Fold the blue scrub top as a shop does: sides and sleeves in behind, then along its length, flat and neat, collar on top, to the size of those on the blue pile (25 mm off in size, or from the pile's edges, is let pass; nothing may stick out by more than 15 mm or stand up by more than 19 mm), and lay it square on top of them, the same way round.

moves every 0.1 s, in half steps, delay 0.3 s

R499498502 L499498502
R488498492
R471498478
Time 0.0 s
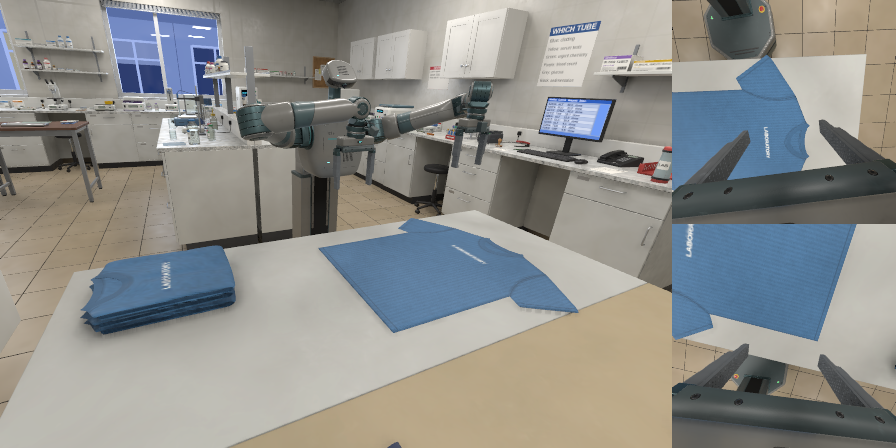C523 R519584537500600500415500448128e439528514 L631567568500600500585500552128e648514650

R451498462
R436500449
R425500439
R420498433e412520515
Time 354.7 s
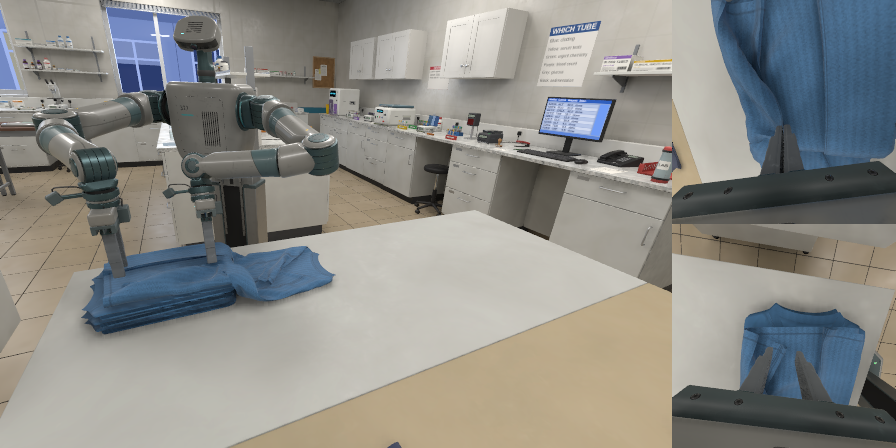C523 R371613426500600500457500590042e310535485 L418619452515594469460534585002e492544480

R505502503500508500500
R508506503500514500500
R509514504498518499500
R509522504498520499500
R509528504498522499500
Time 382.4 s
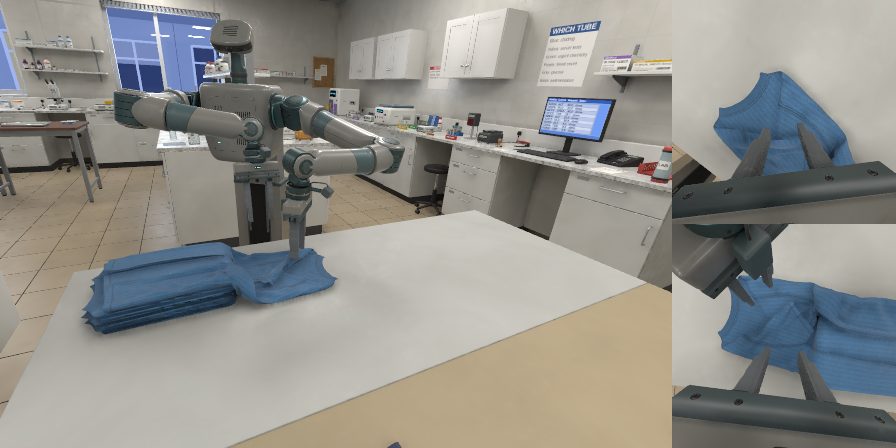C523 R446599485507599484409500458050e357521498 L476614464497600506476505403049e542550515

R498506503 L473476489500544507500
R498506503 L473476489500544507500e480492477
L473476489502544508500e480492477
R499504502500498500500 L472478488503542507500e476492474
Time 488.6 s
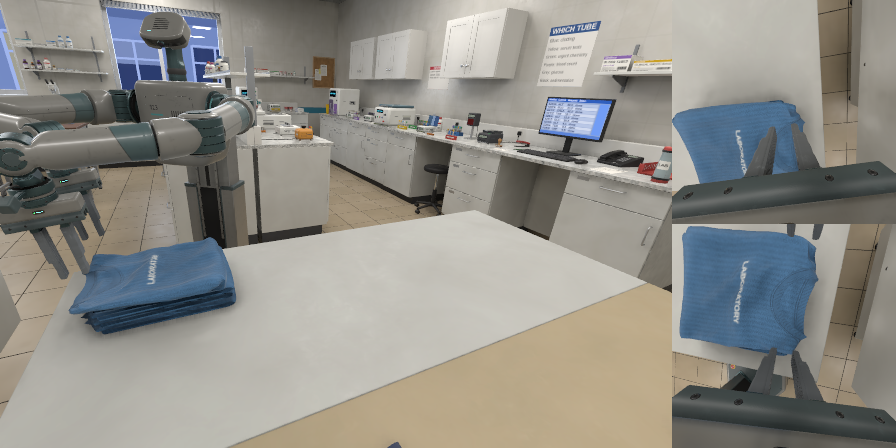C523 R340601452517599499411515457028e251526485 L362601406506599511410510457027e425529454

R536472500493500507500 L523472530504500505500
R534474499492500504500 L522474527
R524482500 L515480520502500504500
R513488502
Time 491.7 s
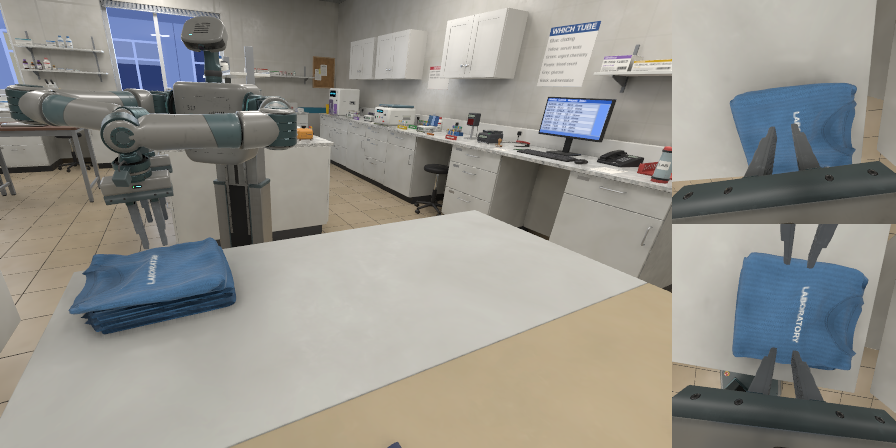C523 R379593464511599492410506457028e290520493 L397593426500599514410506457027e464526468

hold
hold
R502498504498500499540 L512500503498500499503
R505498506498500499540 L524504504497500501500
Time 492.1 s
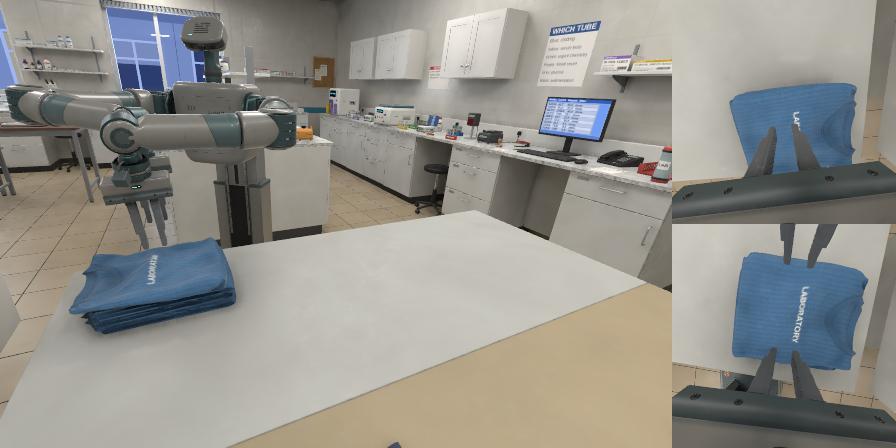C523 R378593464511599492410507457028e290520493 L396593426501599514410507457027e464526468

R509498508497500498540 L537512506496500499500
R513498509497500498540 L546516507493500500500
R515498510497500498540 L553522507493500500500
R517498511497500498520 L559526506491500499500
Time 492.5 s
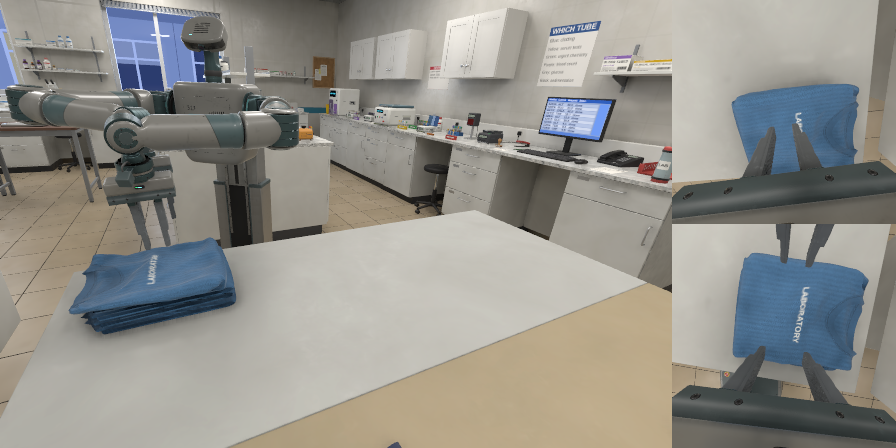C523 R379593464512599491410507457079e290520493 L399594426501599513410506457030e467527469

R517498511494500498500 L559532506491500499500
R518498512494500498500 L559536506490500500500
R518498512494500498500 L554540505492500502500
R517498511495502497500 L553544504492500502500
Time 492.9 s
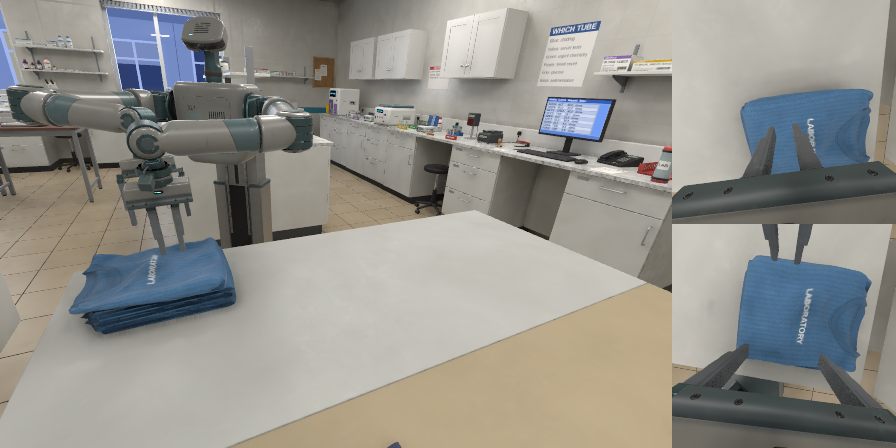C523 R382593465513599489410507457128e291520493 L409599427501600508410504457030e477529472

R517498511 L547546503493500500500
R513498509497502498500 L539546503493500500500
R512498508497500498500 L530540501
R509498508497500498500 L525536502494500501500
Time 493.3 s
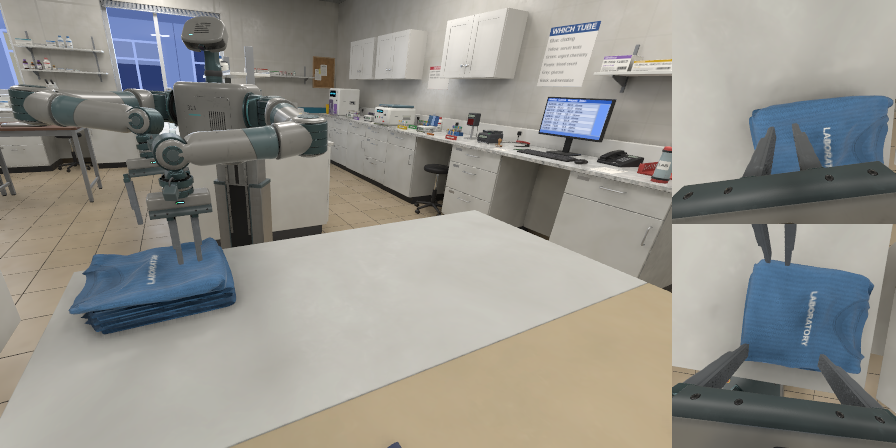C523 R384593467514598486410507457128e292520493 L416605427500600504410502457030e484531474

L515522503
hold
hold
hold
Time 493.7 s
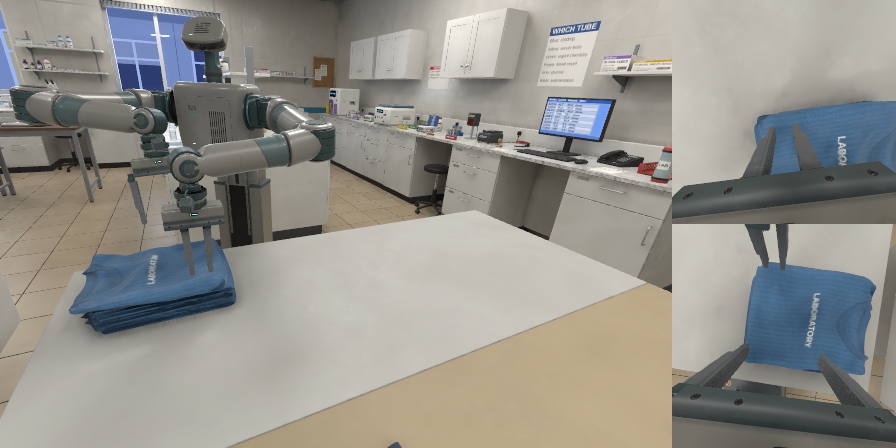C523 R387593468515598484410507457128e293520492 L422612427500600500410500457030e490535478

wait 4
R496498502
hold
hold
hold
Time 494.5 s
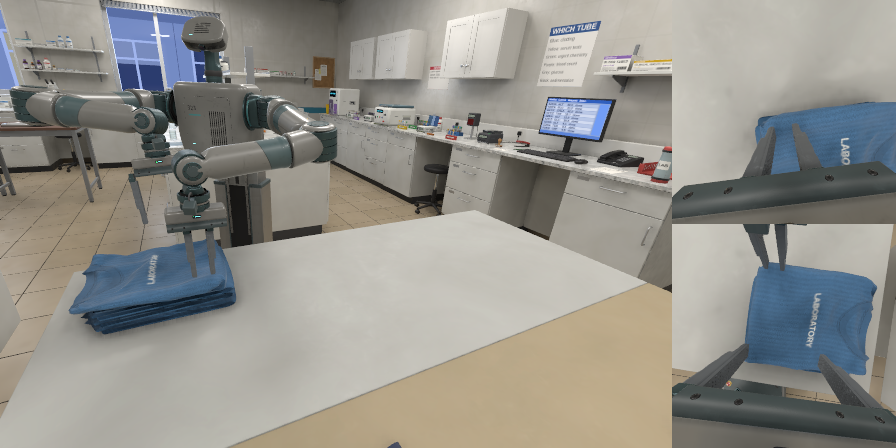C523 R387593468515598484410507457128e293520492 L423613427500600500410500457030e491535478

hold
L498500503
L498504503
L497508505
L497512505
L497512505501502498500
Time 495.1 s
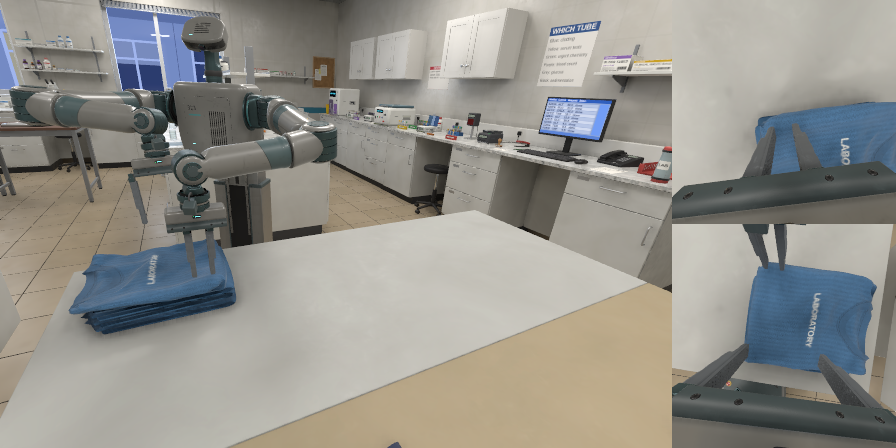C523 R386593468515598484410507457128e293520492 L422613427500600500410500457030e491536478

L497512505
L498512503
L501514503
L501514503
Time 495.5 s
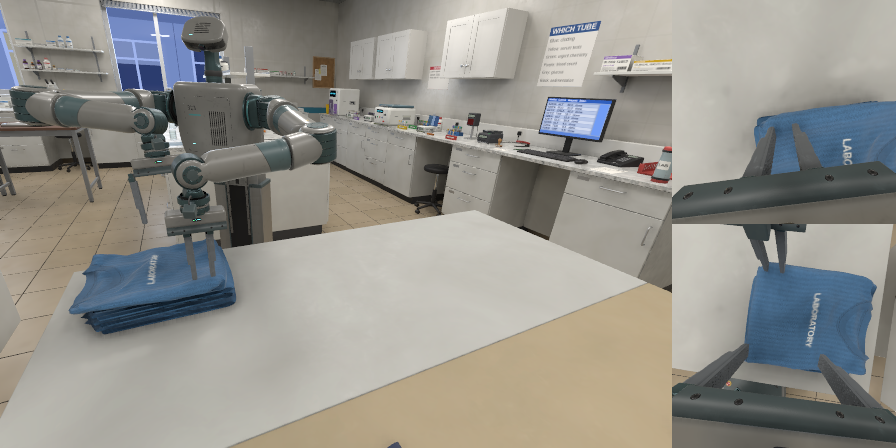C523 R386593468515598484410507457128e293520492 L422615427500600500410500457030e490537478

L501514503500500500497
L498512503
L498512503
L498512503498500499496
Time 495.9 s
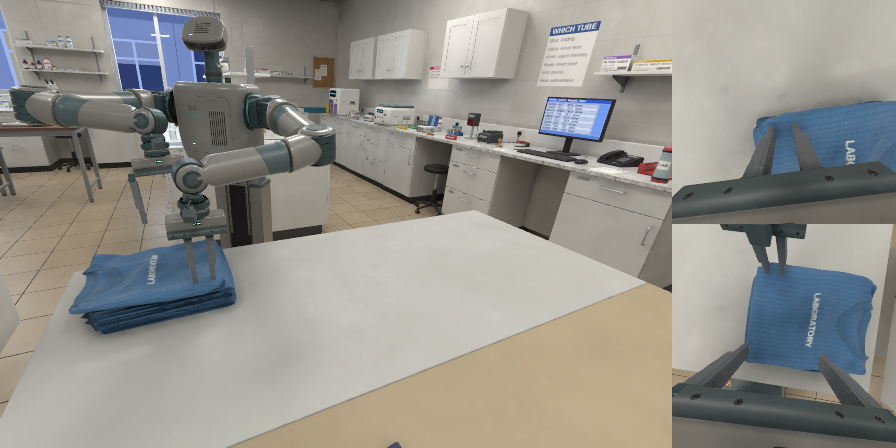C523 R386593468515598484410507457128e293520492 L422618427500600501409500458030e490538478

L499514502498500499509
L498514503
L499512502
L499512502
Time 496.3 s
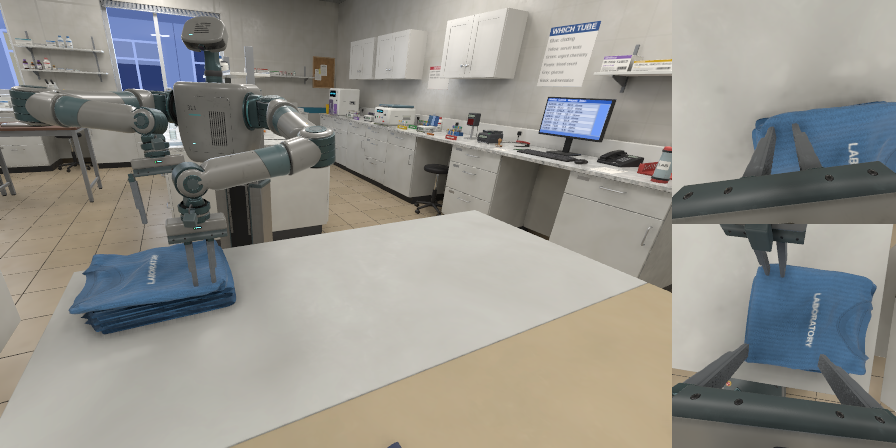C523 R386593468515598484410507457128e293520492 L422620428501600500409501458030e489539478

L499512502
L498512503
L498514503
L499514504
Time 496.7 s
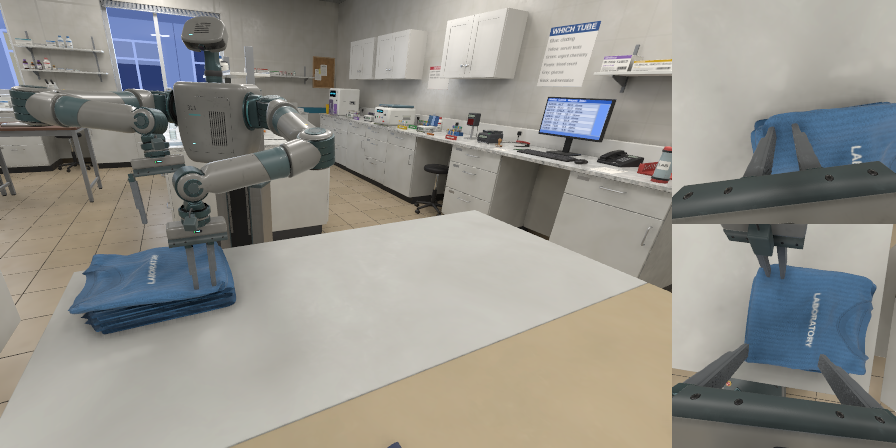C523 R386593468515598484410507457128e293520492 L422623427501600500409501458029e489540478

L501516503
L499498502
hold
hold
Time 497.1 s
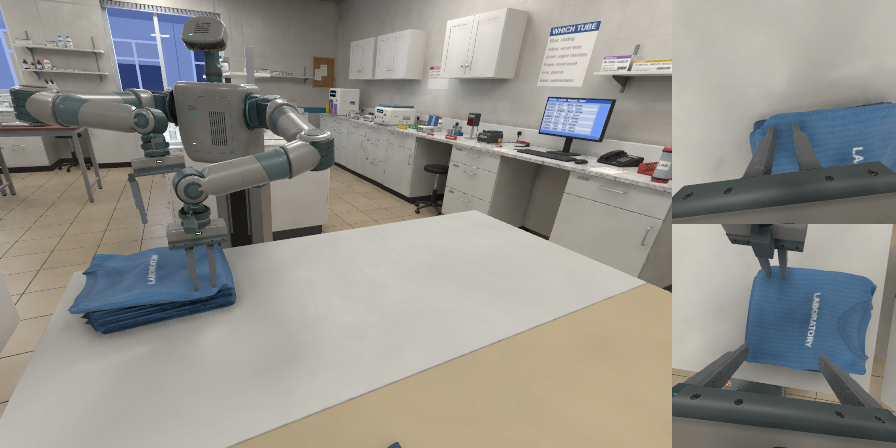C523 R386593468515598484410507457128e293520492 L422624427501600500409500458029e489541478

hold
hold
hold
hold
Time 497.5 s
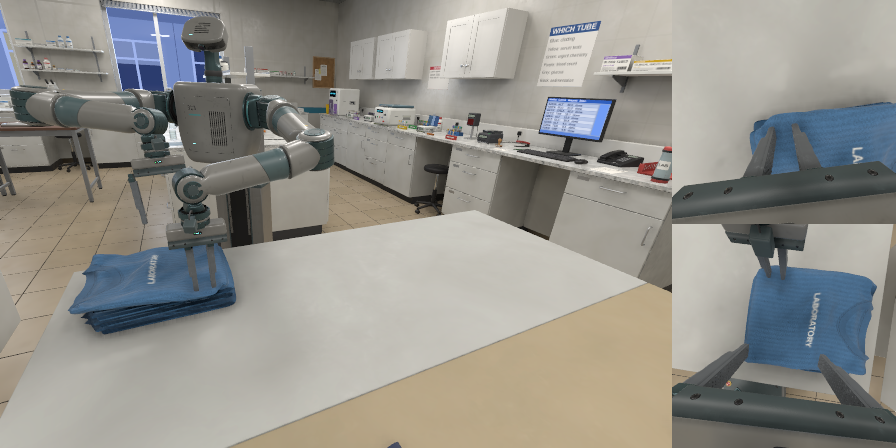C523 R386593468515598484410507457128e293521492 L422623427501600500409501458029e489541478

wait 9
L499492504
L499482504
L501470503499498502500
L501460503
L501454503
L501452503
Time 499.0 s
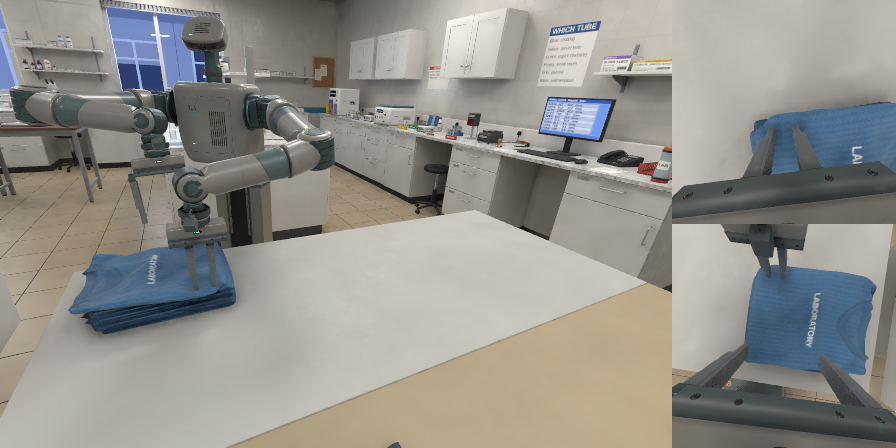C523 R386593468515598484410507457128e293520492 L422622428501600500409501458029e489540478

L501458503
L499464502
L499476502
hold
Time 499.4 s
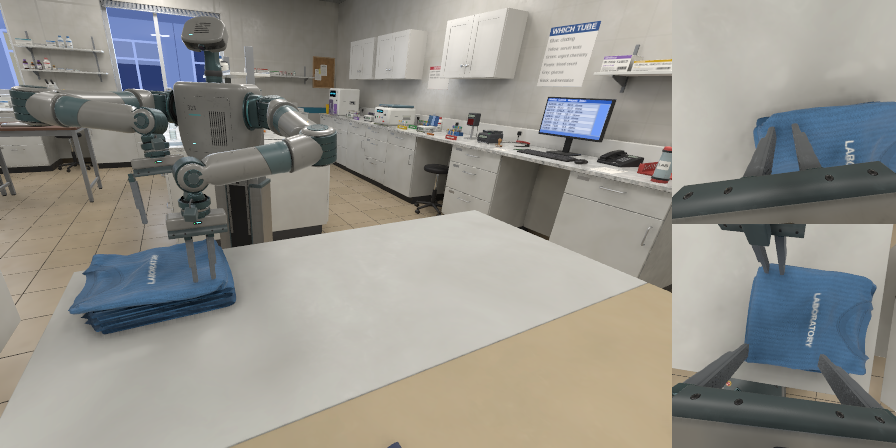C523 R387593468515598484410507457128e293520492 L422615428500600500410500457029e491537478

hold
hold
hold
R498506503502500501500 L490498500500500500540
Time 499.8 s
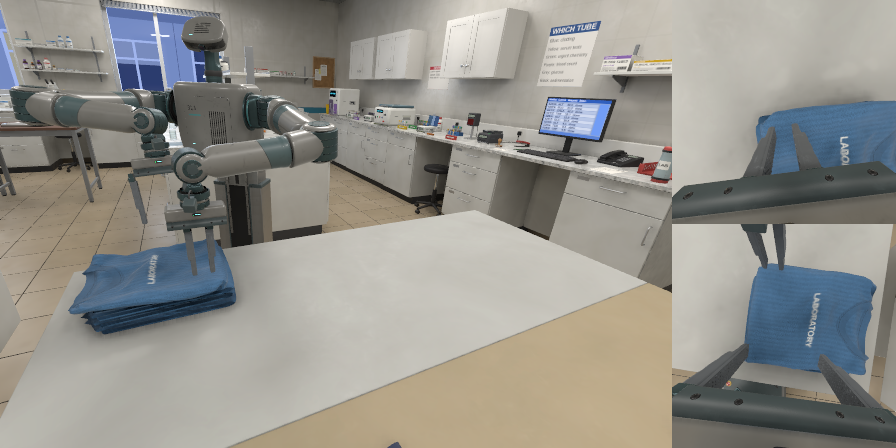C523 R386593468515598484410507457128e293520492 L423612427500600500410500457029e491535478

R495514504503500502500 L481498499500500500540
R494524505504500505500 L471498497500500500540
R493528507504500505500 L466498496500498500540
R493534507505500506500 L462498496500498500540
R493538507507500507500 L459498496500500500529
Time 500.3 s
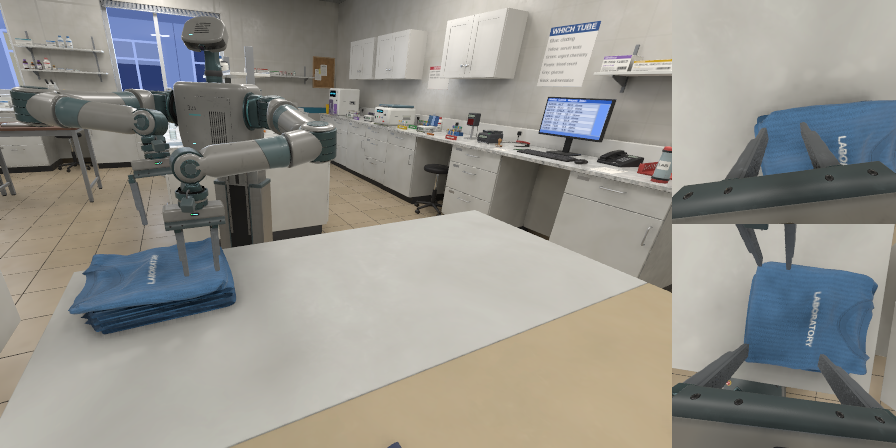C523 R386595468514598486410506457128e293521492 L420612427500600500410500457069e489536477

R491540506508500510500 L457500495
R491542506508500510500 L457500495
R491542506508498510500 L462502496
R492542504509498508500 L463502497
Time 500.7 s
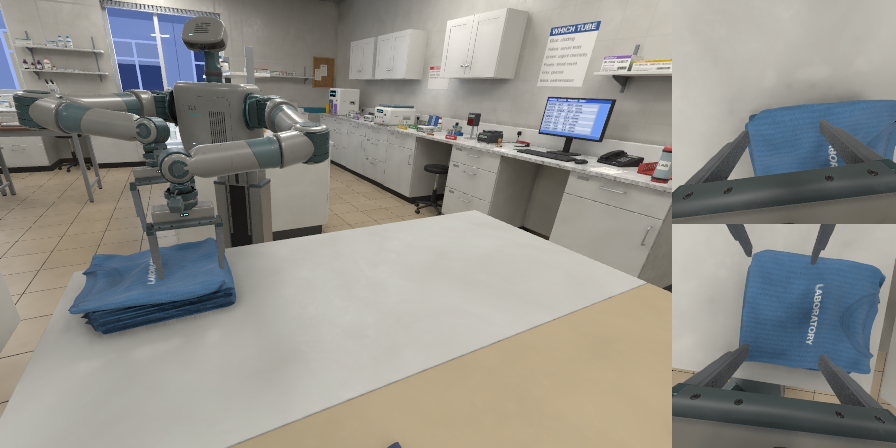C523 R385601469510599489410504457128e296524491 L414612426500600500410500457128e484536475

R494542505509498508500 L471502497
R495540504509500508500 L475502498
R495538504507500507500 L479506498
R495536504 L484512499
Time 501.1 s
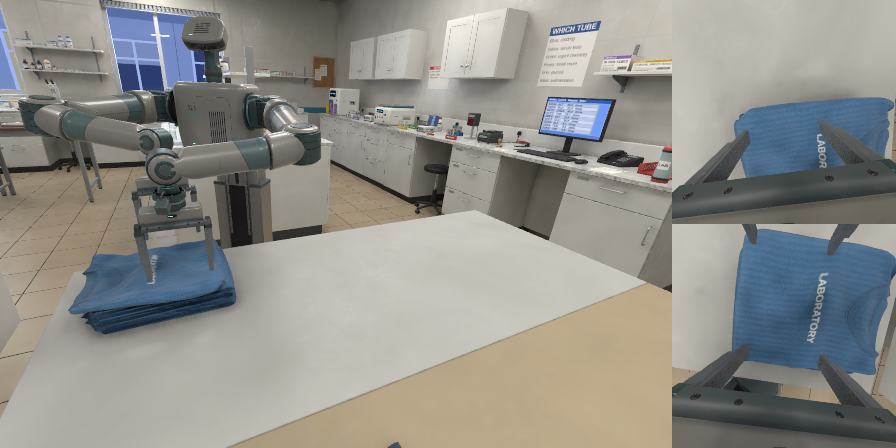C523 R384609469505600495410502457128e299528491 L408612425500600500410500457128e479537473

R495534504503500502500 L488518499
R496530502502500501500 L490522500
R496526502502500501500 L492524502
R496524502502500501500 L493526503
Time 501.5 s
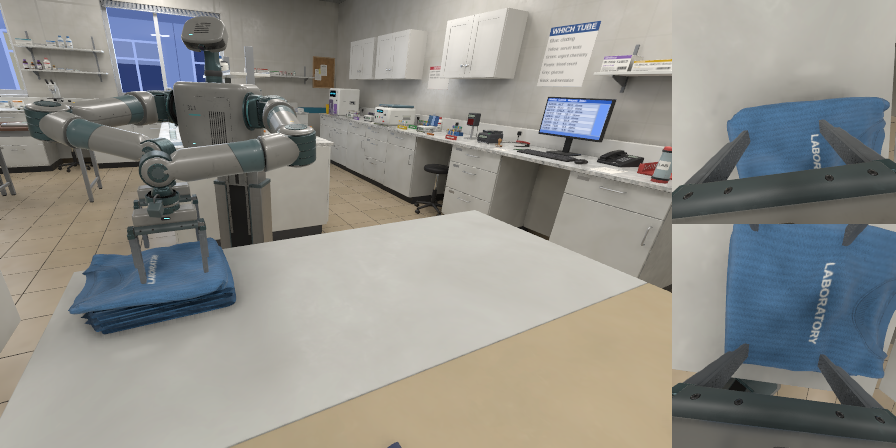C523 R383615469501600498410500457128e301532490 L406614424500600500410500457128e476538472

R496520502502500501500 L496524502
R497516501502500501500 L496520502
L496512502
hold
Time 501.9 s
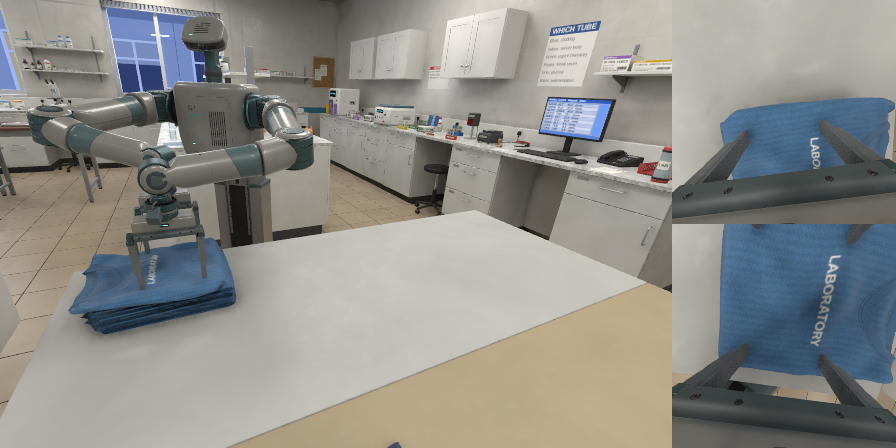C523 R383619469501600500410500457128e302534490 L405619424500600500410500457128e475540472

L499500502
hold
hold
hold
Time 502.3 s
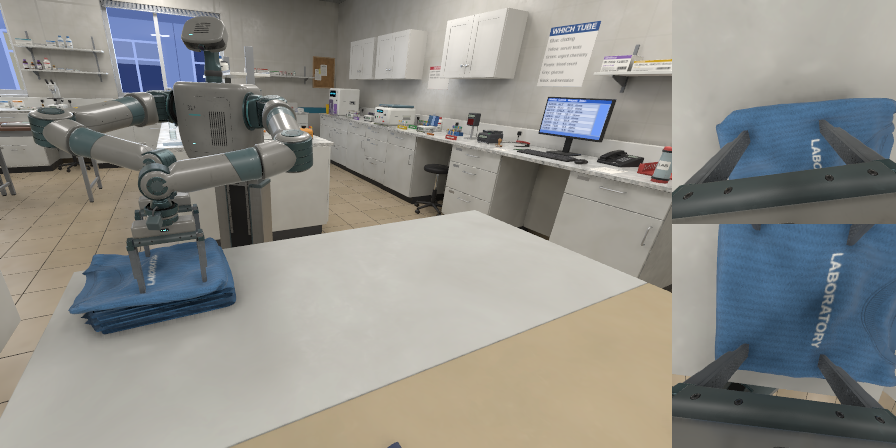C523 R383621469500600500410500457128e303535490 L405621424500600500410500457128e474541472

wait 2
R498500503
L498500503
R498502503
L498502503
R501502503 L499502502
L501502503
R501502503 L501502503
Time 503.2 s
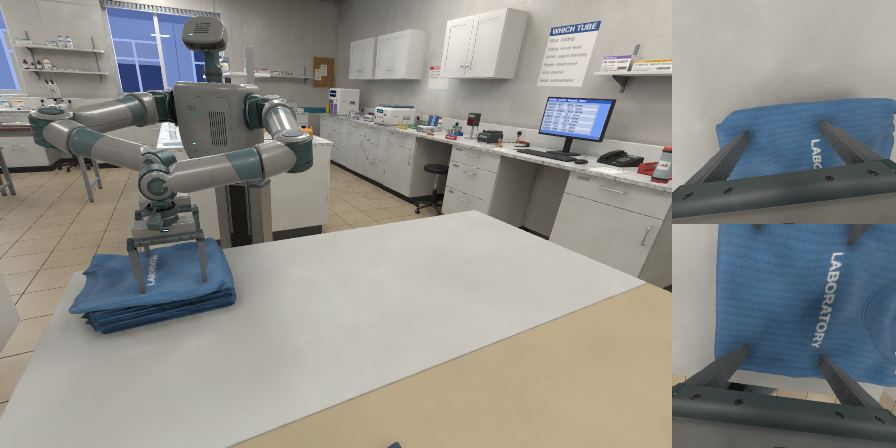C523 R383621469500600500410500457128e302535490 L404621424500600500410500457128e474541472

hold
L499502502
R499500502
R499502502 L498502503
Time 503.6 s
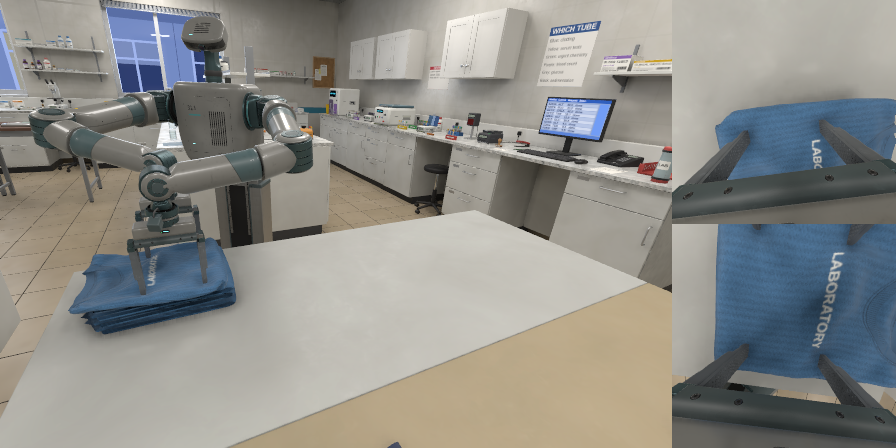C523 R383622469500600500410500457128e303536490 L405622424500600500410500457128e474542472

L498502503
R498502503
hold
hold
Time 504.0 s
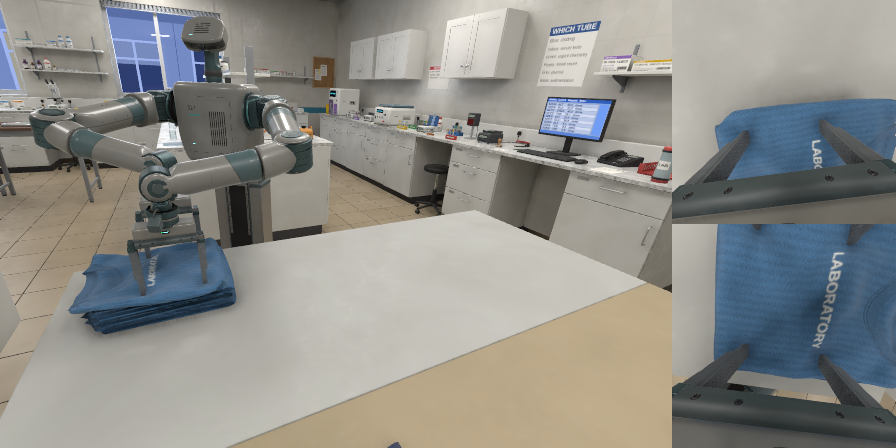C523 R383622469500600500410500457128e303536490 L405622424500600500410500457128e474542472

R499500502
hold
hold
hold
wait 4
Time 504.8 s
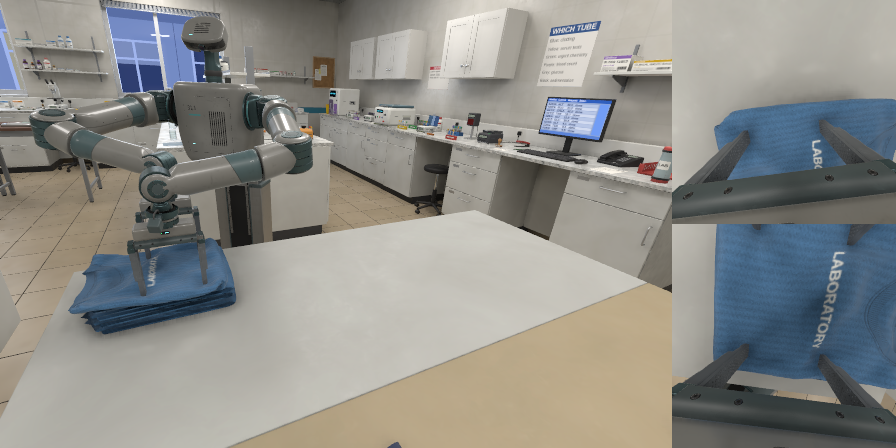C523 R383623469500600500410500457128e303536490 L405622424500600500410500457128e474542472

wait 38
L499500502
R498500503
hold
hold
R499500502
hold
R499500502 L499500502
hold
hold
R499500502
R499500504 L499500504
L500500507
R502500508 L502500508
R500500510 L502500511
R502500511 L502500511
R501500513 L502500511
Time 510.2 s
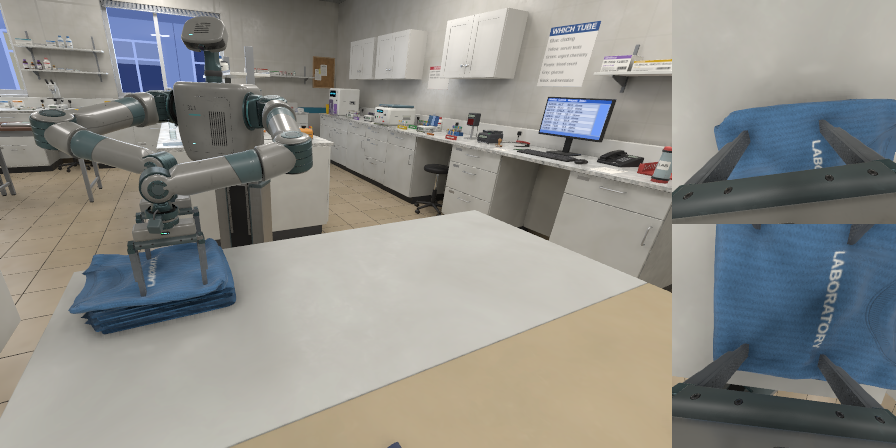C523 R383623470500600500410500457128e303537490 L405623424500600500410500457128e474542472

R502500511 L502500511
R502500511 L502500511
R502500511 L501500513
R502500511 L501500513
